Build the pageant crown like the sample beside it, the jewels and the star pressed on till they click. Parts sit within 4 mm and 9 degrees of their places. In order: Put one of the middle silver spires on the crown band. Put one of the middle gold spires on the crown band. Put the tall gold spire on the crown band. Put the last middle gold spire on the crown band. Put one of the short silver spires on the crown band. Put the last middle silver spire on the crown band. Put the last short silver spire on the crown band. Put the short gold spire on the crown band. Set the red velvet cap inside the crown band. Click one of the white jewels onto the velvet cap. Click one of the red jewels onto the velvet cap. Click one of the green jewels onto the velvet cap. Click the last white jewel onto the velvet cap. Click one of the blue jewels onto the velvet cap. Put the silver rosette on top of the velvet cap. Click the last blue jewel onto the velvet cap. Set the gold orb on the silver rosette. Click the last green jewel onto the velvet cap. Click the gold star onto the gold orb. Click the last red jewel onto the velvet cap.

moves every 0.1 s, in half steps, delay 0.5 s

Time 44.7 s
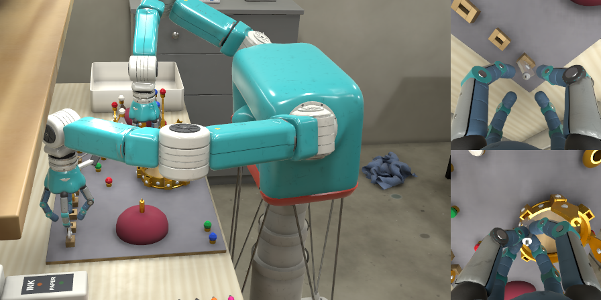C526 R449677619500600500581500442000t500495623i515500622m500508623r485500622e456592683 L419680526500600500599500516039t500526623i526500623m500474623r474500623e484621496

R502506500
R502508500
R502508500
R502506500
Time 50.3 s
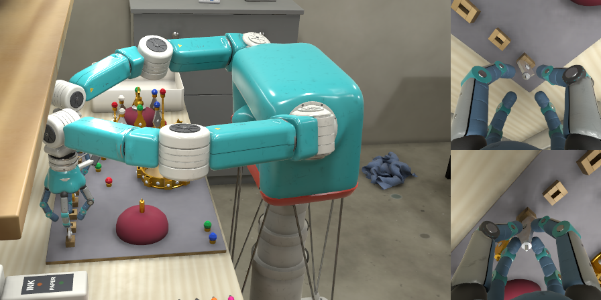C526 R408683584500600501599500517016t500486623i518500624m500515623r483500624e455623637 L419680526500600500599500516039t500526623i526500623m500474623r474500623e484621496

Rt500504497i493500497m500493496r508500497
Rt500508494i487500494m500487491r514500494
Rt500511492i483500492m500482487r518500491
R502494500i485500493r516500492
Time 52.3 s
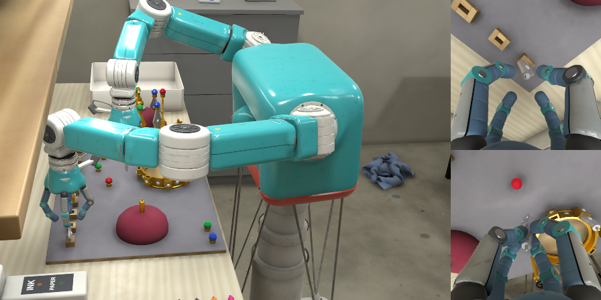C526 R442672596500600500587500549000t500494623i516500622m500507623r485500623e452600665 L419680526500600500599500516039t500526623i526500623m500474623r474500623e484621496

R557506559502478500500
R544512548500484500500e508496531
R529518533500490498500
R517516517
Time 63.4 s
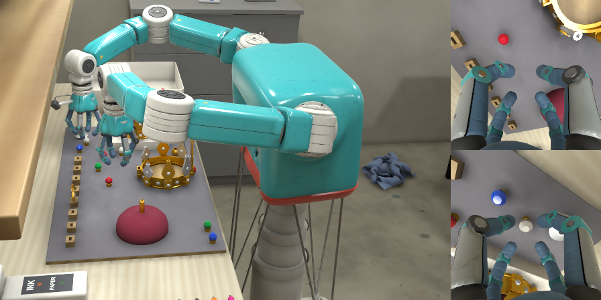C526 R401687654500600500509500600039t500474623i527500623m500526623r474500623e453617702 L436673582500600500582500557039t500526623i526500623m500474623r474500623e474615521

L464524477500520502500
L483522489
L494512498498504502500
hold
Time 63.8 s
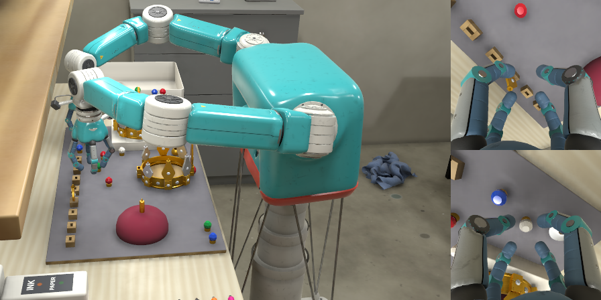C526 R401687654500600500509500600039t500474623i527500623m500526623r474500623e453617702 L419675572500600500596500528039t500526623i526500623m500474623r474500623e473620526

L502496502500500500500
hold
L502500498t500496500i496500500m500504500r504500500
L502516498t500495500i495500500m500505500
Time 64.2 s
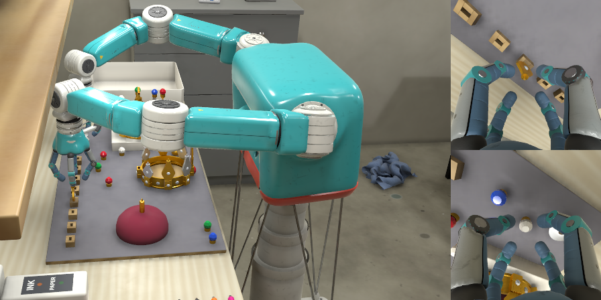C526 R401687654500600500509500600039t500474623i527500623m500526623r474500623e453617702 L412680568500600500599500516039t500526623i526500623m500474623r474500623e472623529

L502532496500498500500t500495500i495500500m500505500r505500500
L502534498t500495500i495500500m500505500r505500500
L500526500t500495500i495500500m500505500r505500500
L502514500t500495500i495500500m500505500r505500500
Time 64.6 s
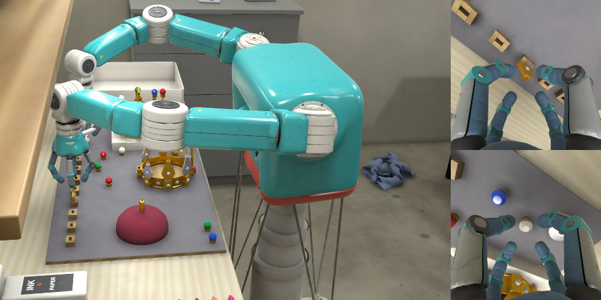C526 R401687654500600500509500600039t500474623i527500623m500526623r474500623e453617702 L412680568500600500599500516038t500526623i526500623m500474623r474500623e472623529

L502502500t500495500i495500500m500505500r505500500
Lt500495500i499500500m500505500r505500500
Lt500495500m500505500r499500500
Lt500495500i500500499m500505500r499500499
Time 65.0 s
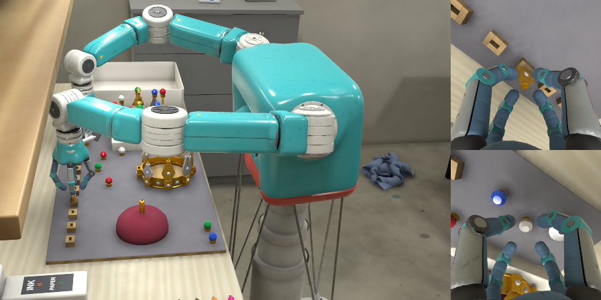C526 R401687654500600500509500600039t500474623i527500623m500526623r474500623e453617702 L412686568500600500599500517028t500520623i521500623m500479623r479500623e472626528

Lt500495500m500506500
Lt500495500m500506500
Lt500495500m500506500
Lm500506499
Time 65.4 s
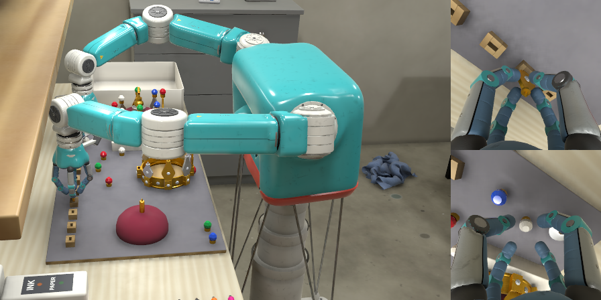C526 R401687654500600500509500600039t500474623i527500623m500526623r474500623e453617702 L412688568500600500599500517014t500513623i519500624m500485623r483500624e472628529

Lt500497498i495500498m500506497r504500499
Lt500493495i489500495m500512492r510500496
Lt500488492i484500492m500517488r516500492
Lr514500493
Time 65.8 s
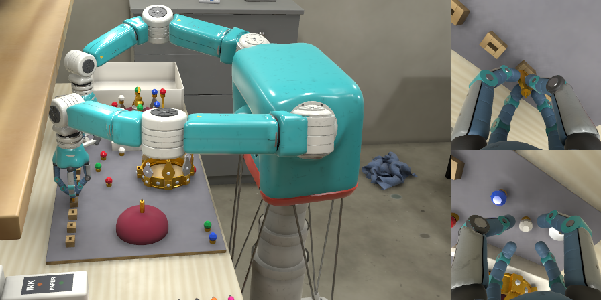C526 R401687654500600500509500600039t500474623i527500623m500526623r474500623e453617702 L412688568500600500599500517004t500508623i519500623m500490624r481500623e472628529

L502494500
L502478500t500489493
L504462502
L521460518
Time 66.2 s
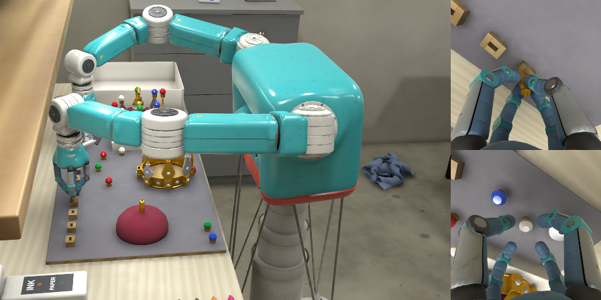C526 R401687654500600500509500600039t500474623i527500623m500526623r474500623e453617702 L412688568500600500599500517001t500507624i517500622m500492624r483500622e472628529

L537466537
L556472557
L571478570
L576480574
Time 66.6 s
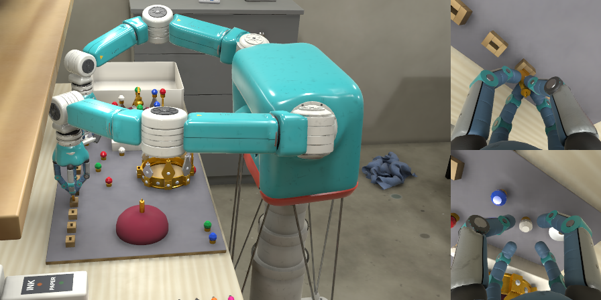C526 R401687654500600500509500600039t500474623i527500623m500526623r474500623e453617702 L412686568500600500599500517000t500506623i517500622m500493623r483500622e472627529

L576482576
L576486576i487500494
L572490574
L565494566
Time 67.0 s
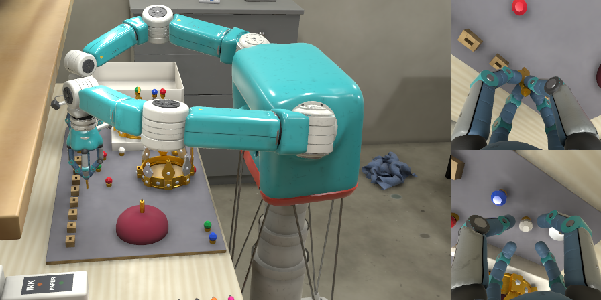C526 R401687654500600500509500600039t500474623i527500623m500526623r474500623e453617702 L421679577500600500599500517000t500506623i516500622m500493623r484500622e473622527

L554500555
L537506537
L524510522
L511506509
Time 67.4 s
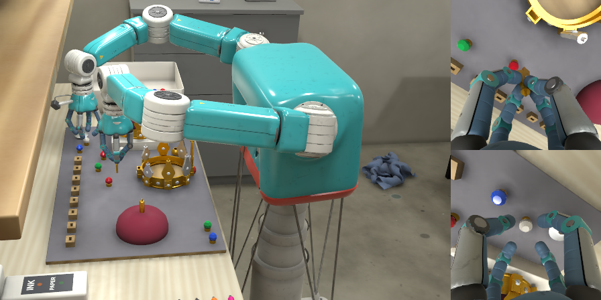C526 R401687654500600500509500600039t500474623i527500623m500526623r474500623e453617702 L439676596500600500599500517000t500506623i516500622m500493623r484500622e472618532

hold
hold
Li488501495m500517489
R502498500 L502498500e502490500
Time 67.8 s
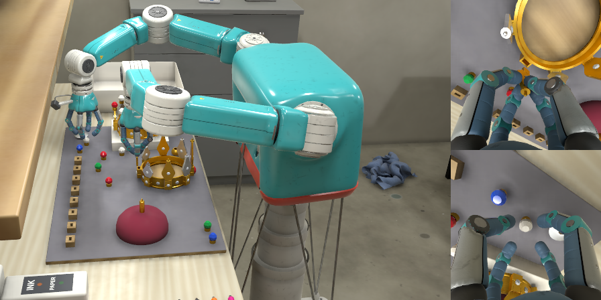C526 R401687654500600500509500600039t500474623i527500623m500526623r474500623e453617702 L448678605500600500599500517000t500506623i515500622m500493623r484500622e472619538

hold
R502498500
Re500498498 Le502496502
hold
Re498486494 L502498500e504484502
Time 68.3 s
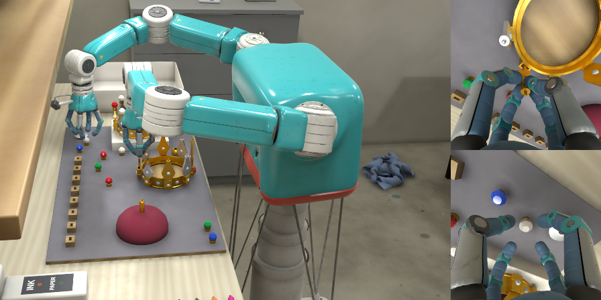C526 R401687654500600500509500600039t500474623i527500623m500526623r474500623e453617702 L448678605500600500599500517000t500506623i515500622m500493623r484500622e472619538

Re499484492 L502502500e504484502
Re499482492 Le504482504
R504502500e499488492 Le504488504
Re499484492 Le506482502
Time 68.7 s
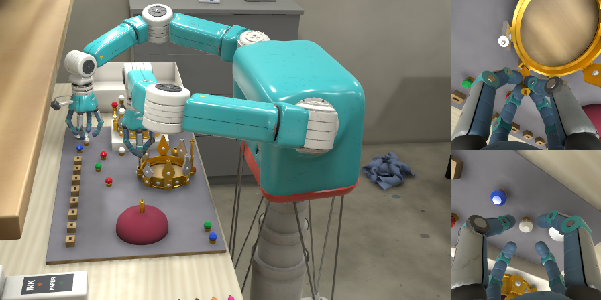C526 R401687654500600500509500600039t500474623i527500623m500526623r474500623e453615701 L448678605500600500599500517000t500506623i515500622m500493623r485500622e473616538

Re501480490 Le506478504
Re501482490 Le503482506
Re501486492 Li489501495m499517489r512501495e504486504
R502498500e501488492 Le504488504
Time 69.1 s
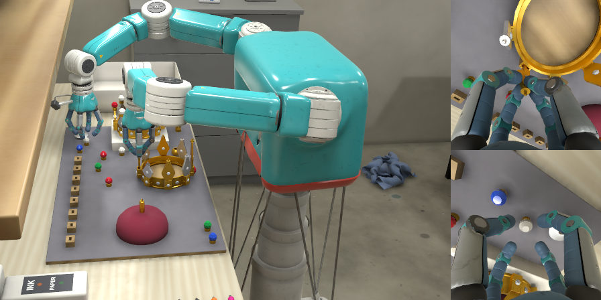C526 R401687654500600500509500600039t500474623i527500623m500526623r474500623e452612700 L448678605500600500599500517000t500506623i515500622m500493623r485500622e473613539

Re501486492 Le506484504
Re501484490 L502496500e505484506
Re501486488 Le505484506
R502496500e501484488 Le505482506
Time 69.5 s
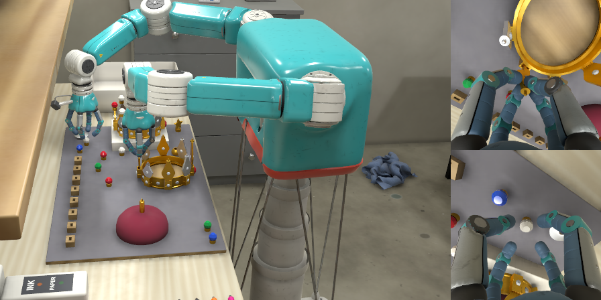C526 R401687654500600500509500600039t500474623i527500623m500526623r474500623e452608698 L448678605500600500599500517000t500506623i515500622m500493623r485500622e474609540

Re501486488 Le505484506
Re503488490 Le505486506
Re503492492 L502496500t500488492i489501495m499517488r512501494e504490504
R502496500e500494494 Le502492502
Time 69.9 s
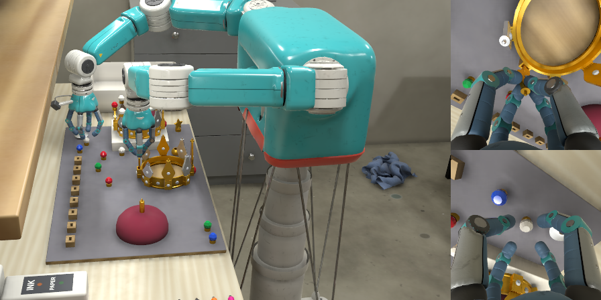C526 R401687654500600500509500600039t500474623i527500623m500526623r474500623e453604695 L448678605500600500599500517000t500506623i515500622m500493623r485500622e475605542

Re500496496 Le502494502
L502492502i489501495m499517489r512501494
L502494500i489501495m499517489r511501494
Li489501495m499517489r511501494
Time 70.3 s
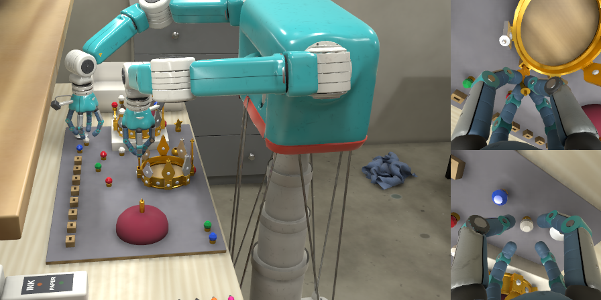C526 R401687654500600500509500600039t500474623i527500623m500526623r474500623e453602693 L448678605500600500599500517000t500506623i515500622m500493623r485500622e476602543

Li489501495m499517489r511501494
Li489501495m499517489r511501495
Li489501495m499517489r511501495
Li489501495m499517489r511501495
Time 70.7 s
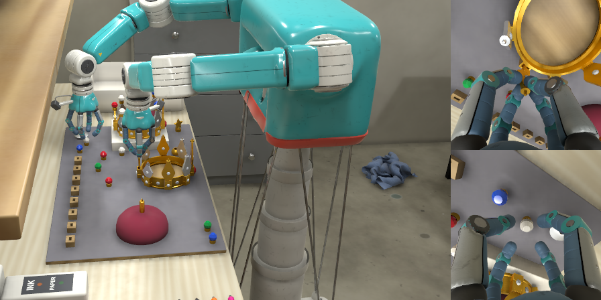C526 R401687654500600500509500600039t500474623i527500623m500526623r474500623e453601692 L448678605500600500599500517000t500506623i515500622m500493623r485500622e477601543

L500500502500498502500i489501495m499517489r511501495
L500502502i489501495m499517489r511501495
L502504502i489501495m499517489r511501495
L500506500i489501495m499517489r511501495
L500508500i489501495m499518489r511501495
L502506500i489501495m499518489r511501495
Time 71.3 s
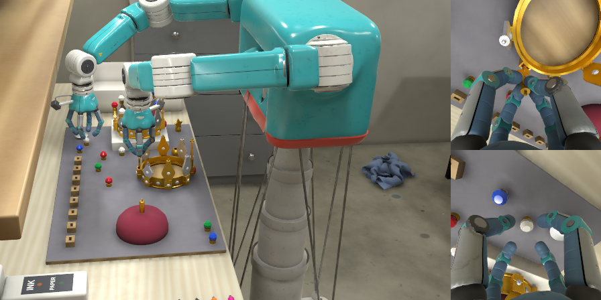C526 R401687654500600500509500600039t500474623i527500623m500526623r474500623e453601693 L448678605500600500599500517000t500506623i515500622m500493623r485500622e477601543

L502506500i489502495m499518488r511501495
L502506500t500490494i492502496m499515490r509502496
L502506500t500491495i494502498m499513492r506502498
L502506500i494502498m499513492r506502498
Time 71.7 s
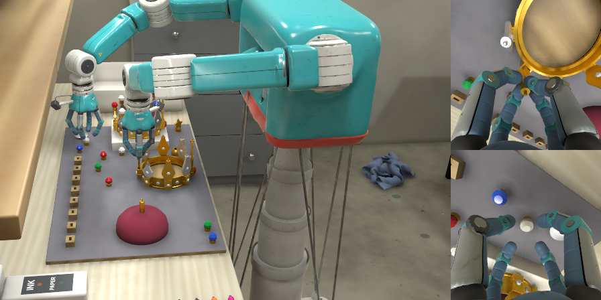C526 R401687654500600500509500600039t500474623i527500623m500526623r474500623e453601693 L448680605499600500598501517000t500506623i515500622m500493623r485500622e477602544

L502506500i494502498m499513492r506502498
L502506500i494502498m499513492r506502498
L502506500i494502497m499513492r506502497
L502498500t500490493i491502496m499515490r509502495
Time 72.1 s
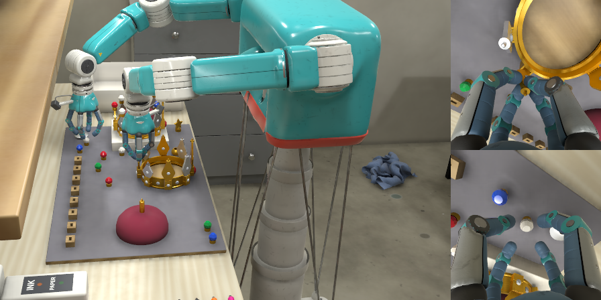C526 R401687654500600500509500600039t500474623i527500623m500526623r474500623e453601693 L448682605500600500598500518000t500506623i515500622m500493623r485500622e477603544

Lt500489493i490502495m499516490r511502495
Li490502496m499516490r510502496
Li490502496m499516490r510502496
Li490502496m499516490r510502496
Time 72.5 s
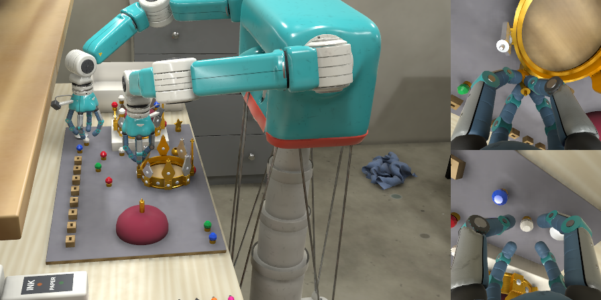C526 R401687654500600500509500600039t500474623i527500623m500526623r474500623e453601693 L448684605499600500598501517000t500506623i515500622m500493623r484500622e477604545

Li490502496m499516490r510502496
Lt500490494i491502496m499515491r509502496
Lt500496497i496501498m500507496r504501498
L500496500t500501500i501500500m500499500r499500500
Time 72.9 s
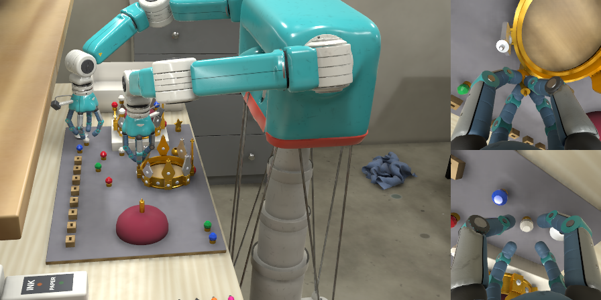C526 R401687654500600500509500600039t500474623i527500623m500526623r474500623e453601693 L448684605499600500598501517000t500506623i515500622m500493623r485500622e477604545

Lt500502500i502500500m500498500r498500500
Lt500503500i503500500m500497500r497500500
L502496500t500503500i504500500m500497500r496500500
Lt500512500i510500501m500488500r490500501
Lt500513500m500487500r490500501
Lt500511500i505500501r494500501
L502482500i499500500r499500501
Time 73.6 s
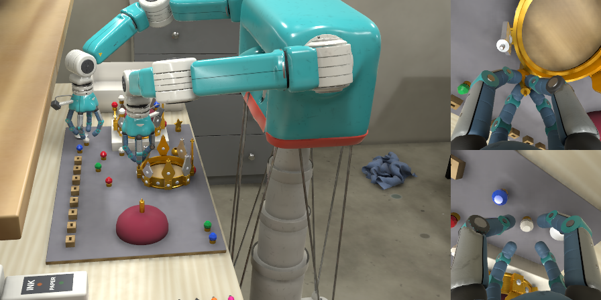C526 R401687654500600500509500600039t500474623i527500623m500526623r474500623e453601693 L448683605500600500598500517004t500508623i517500622m500491623r483500622e477604545

L502462500i498500500r502500500
L505444482500498500500
L510434457500496500500r502500500
L512440429500496500500
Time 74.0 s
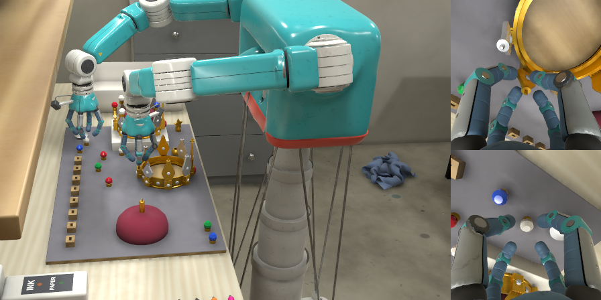C526 R401687654500600500509500600039t500474623i527500623m500526623r474500623e453601693 L448683605499600500598501517026t500520623i525500623m500481623r475500623e477604545

L515460409500494498500
L518476397500494498500
L519486393500494500500
L519494393500492500500
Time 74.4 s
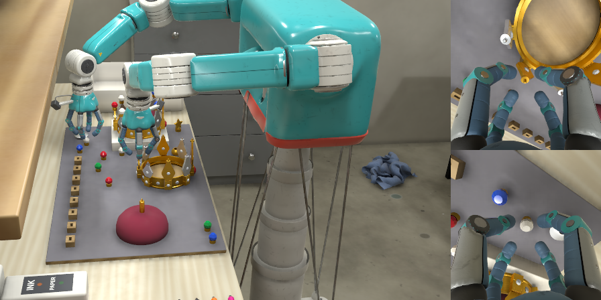C526 R401687654500600500509500600039t500474623i527500623m500526623r474500623e453601693 L448675603499600500598501518033t500523623i524500623m500477623r475500623e476597538

L519498393500492500500
L519502395500494500500
L517506395500494498500
L516514407500494498500
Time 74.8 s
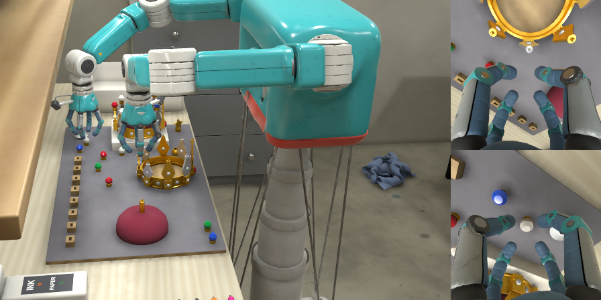C526 R401687654500600500509500600039t500474623i527500623m500526623r474500623e453601693 L451667582500600500597500522033t500524623i524500623m500477623r476500623e479591516

L514520421498496500500
L510522447498498500500
L504522472
L503514490
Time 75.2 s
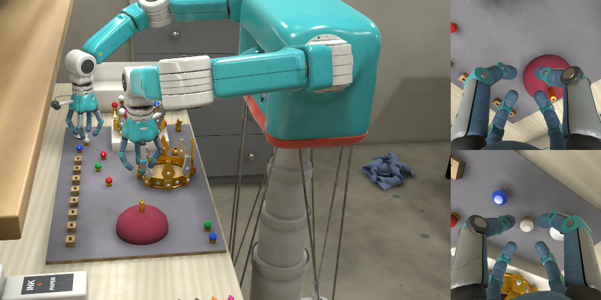C526 R401687654500600500509500600039t500474623i527500623m500526623r474500623e453601693 L455667561499600501596501527033t500524623i524500623m500477623r476500623e485589500

L502504496
hold
L502498500
hold
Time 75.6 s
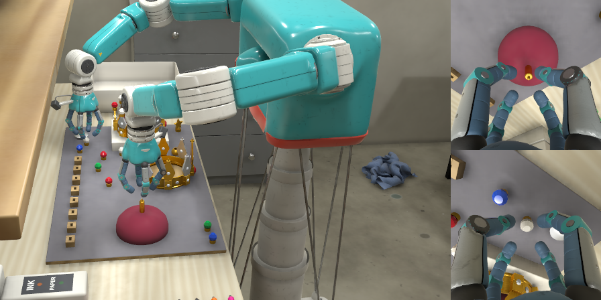C526 R401687654500600500509500600039t500474623i527500623m500526623r474500623e453601693 L458671544500600500595500530033t500524623i524500623m500477623r476500623e494590488

hold
L502516504t500496500i495500500m500506500r505500500
L502532504
L502534502t500496500i495500500m500506500r505500500
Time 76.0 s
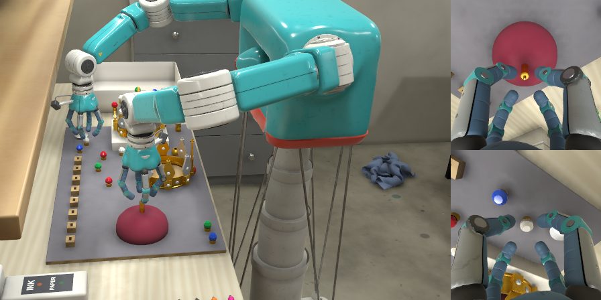C526 R401687654500600500509500600039t500474623i527500623m500526623r474500623e453601693 L458674543500600500595500530033t500524623i524500623m500477623r476500623e494591487

L502526502t500496500i495500500m500506500r505500500
L502512502t500496500i495500500m500506500r505500500
L502502500t500496500i495500500m500506500r505500500
Lt500496500i494500500m500506499r505500500
Lt500496500i494500500m500506499r505500500
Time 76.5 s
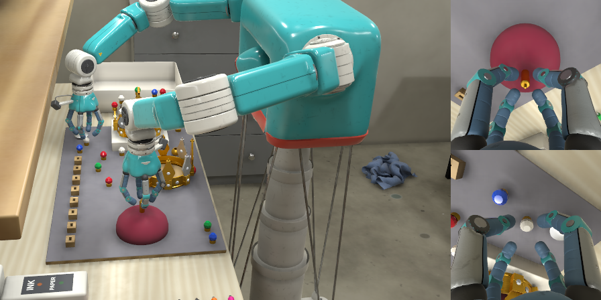C526 R401687654500600500509500600039t500474623i527500623m500526623r474500623e453601693 L458679543500600500595500530026t500520623i520500623m500481624r480500623e494594488

Lt500496501i494500500m500506500r505500500
Lt500495500i494500500m500504500r506500500
Lt500495498i492500496m500508496r508500496
L502496500t500486490i478500484m500522484r522500485
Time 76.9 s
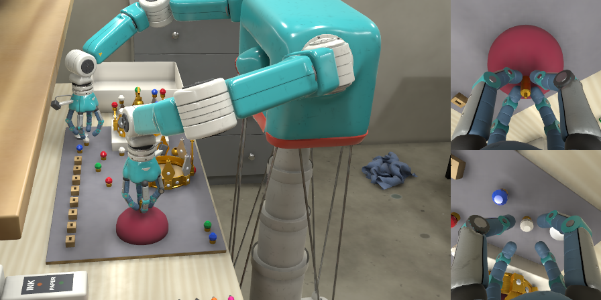C526 R401687654500600500509500600039t500474623i527500623m500526623r474500623e453601693 L458682543500600500595500530015t500515623i515500623m500487624r485500623e493596489

L502480502t500478483i468500472m500532472r532500473
L502458506t500476481i466500469m500533469r534500470e498470500
L504436522i468500472m500531472r533500472
L507424541r532500472
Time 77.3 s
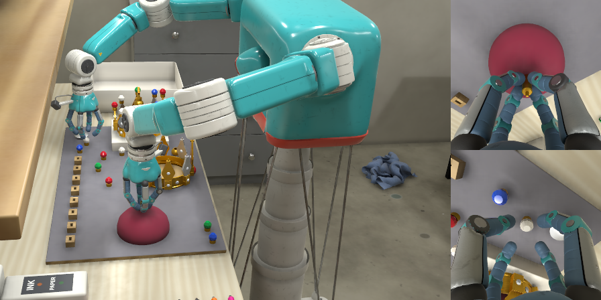C526 R401687654500600500509500600039t500474623i527500623m500526623r474500623e453601693 L458681543500600500595500530009t500512624i511500625m500490625r488500625e493596489

L509426561t500476483
L512436577
L513444587
L515450591
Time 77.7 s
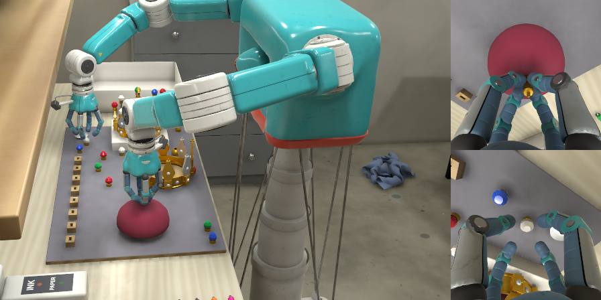C526 R401687654500600500509500600039t500474623i527500623m500526623r474500623e453601693 L458676544500600500595500530005t500512622i508500622m500493622r491500623e493593489

L512454593
L512458595
L514462597
L514466595e475484584
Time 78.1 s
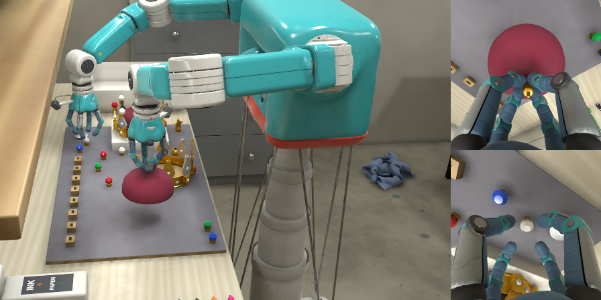C526 R401687654500600500509500600039t500474623i527500623m500526623r474500623e453601693 L460660561500600500595500530005t500512622i509500622m500493622r491500622e487584498

L514472595e481482583
L514480593
L513494583
L509504567
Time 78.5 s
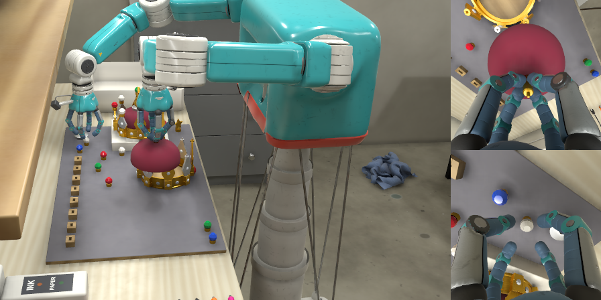C526 R401687654500600500509500600039t500474623i527500623m500526623r474500623e453601693 L462652580500600500595500530005t500512622i508500622m500493622r491500622e481582510

L507514543i468501472m500530473r532501472
L504518520
hold
L502502500i468501472m500530474r532501472
